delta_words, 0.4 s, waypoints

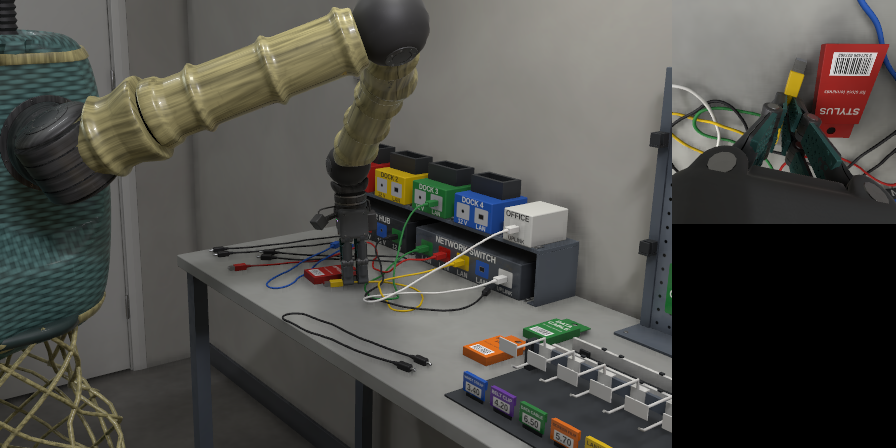R 40 590 1704, 7 100 1, -13 0 99, 6. Base. Camera 1413, 0 27 96, 100 0 0

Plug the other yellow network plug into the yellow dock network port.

R left 15 near 24 close 6 B500500500
